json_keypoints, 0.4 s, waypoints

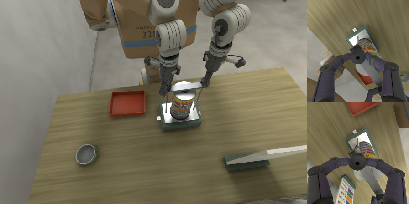R 406 -72 306, 0 0 -100, -77 63 0, 29, tips 0 -24 129, 0 21 130. L 431 80 322, 0 0 -100, 77 -64 0, 27, tips 0 22 145, 0 -22 146. Base. Camera 720 -190 774, -49 8 -87, 27 96 -6
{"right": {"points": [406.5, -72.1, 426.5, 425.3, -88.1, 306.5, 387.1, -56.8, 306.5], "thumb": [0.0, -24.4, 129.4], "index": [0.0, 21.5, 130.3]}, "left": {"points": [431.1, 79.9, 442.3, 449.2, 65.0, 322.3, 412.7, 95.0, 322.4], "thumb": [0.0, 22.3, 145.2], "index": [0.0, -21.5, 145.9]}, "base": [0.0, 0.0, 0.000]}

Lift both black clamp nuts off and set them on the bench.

{"right": {"points": [407.7, -72.8, 427.2, 424.1, -69.2, 307.1, 390.5, -76.9, 307.2], "thumb": [0.0, -13.9, 124.6], "index": [0.0, 3.5, 121.2]}, "left": {"points": [431.0, 80.4, 442.6, 446.8, 84.0, 322.6, 415.0, 76.7, 322.7], "thumb": [0.0, 4.9, 138.5], "index": [0.0, 4.5, 135.0]}, "base": [0.0, -0.1, 0.000]}
